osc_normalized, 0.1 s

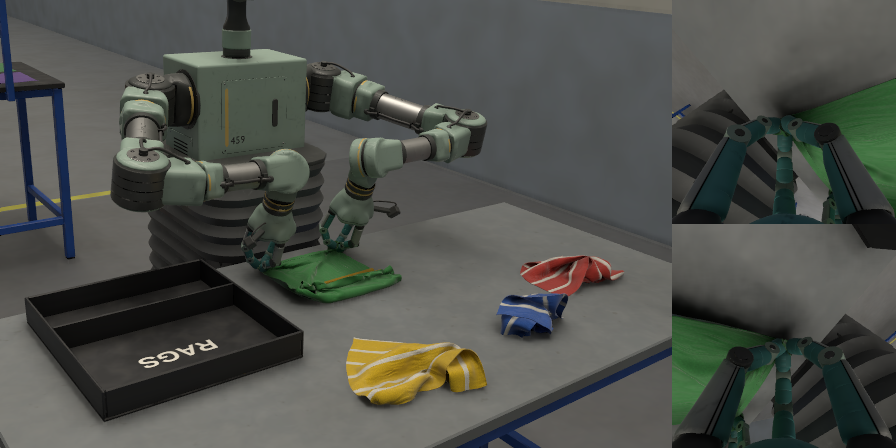R 302 -97 23, -37 1 -93, -93 0 37, 0, tips 0 -5 147, 7 7 147, -7 3 144. L 299 100 23, -38 0 -92, 92 1 -38, 0, tips 0 4 146, 4 -7 146, -11 -5 143. Base. Camera 1580 -873 655, -75 56 -34, 59 81 4

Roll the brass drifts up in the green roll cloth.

[-0.006, 0.001, 0.000, 0.000, 0.000, 0.000, 0.84, 0.000, -0.062, 0.044, 0.075, 0.038, 0.069, -0.056, 0.031, 0.056, -0.012, -0.005, 0.000, 0.000, 0.000, 0.000, 0.90, 0.000, 0.069, 0.050, 0.069, -0.044, 0.069, -0.056, -0.031, 0.056, 0.000, 0.000, 0.000]
